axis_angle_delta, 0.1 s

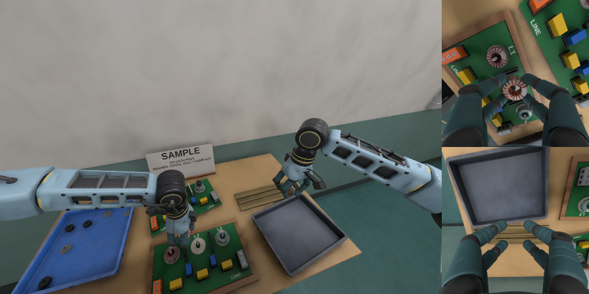R 415 -305 176, 0 0 -100, -9 100 0, 24, tips 19 -20 131, 19 20 131, -19 20 131, -19 -21 131. L 380 56 89, 1 1 -100, 96 -29 0, 22, tips 19 19 130, 19 -20 131, -19 -20 131, -19 19 131. Base. Camera 140 -18 588, 80 -15 -58, -19 -98 0

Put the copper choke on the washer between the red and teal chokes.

right position: 0.0 0.0 0.0; rotation: 0.91 0.41 0.08 0.1; thumb: 0.0 0.0 0.0; index: 0.0 0.0 0.0; middle: 0.0 -0.1 0.0; ring: 0.0 0.0 0.0
left position: -1.3 -3.2 -0.9; rotation: -0.02 0.01 1.00 21.0; gripper: 0.7; thumb: -0.1 -1.0 -0.3; index: 0.0 1.8 -0.7; middle: 0.0 1.8 -0.7; ring: 0.0 -1.8 -0.7
base: 0.0 0.0 0.0
